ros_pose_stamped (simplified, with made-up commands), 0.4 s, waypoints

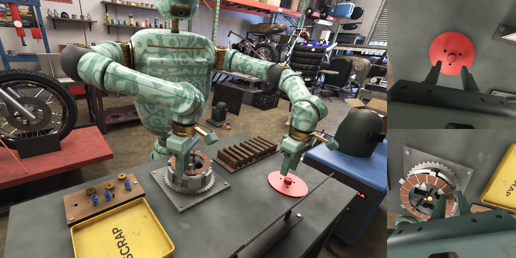R 524 -123 951, 0 0 -100, 67 -74 0, 27. L 605 231 921, -1 1 -100, 21 -98 -1, 46. Base. Camera 951 -299 1304, -81 39 -43, 40 91 6
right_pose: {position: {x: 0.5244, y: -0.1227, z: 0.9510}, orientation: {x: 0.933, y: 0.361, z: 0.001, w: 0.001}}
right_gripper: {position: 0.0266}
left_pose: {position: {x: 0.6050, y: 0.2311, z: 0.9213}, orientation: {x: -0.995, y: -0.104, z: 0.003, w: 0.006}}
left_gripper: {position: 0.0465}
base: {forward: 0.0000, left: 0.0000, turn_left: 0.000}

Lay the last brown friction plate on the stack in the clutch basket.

right_pose: {position: {x: 0.5237, y: -0.1236, z: 0.9393}, orientation: {x: 0.934, y: 0.357, z: -0.002, w: -0.005}}
right_gripper: {position: 0.0000}
left_pose: {position: {x: 0.6097, y: 0.2340, z: 0.8838}, orientation: {x: -0.994, y: -0.108, z: 0.000, w: 0.001}}
base: {forward: 0.0002, left: 0.0001, turn_left: 0.000}
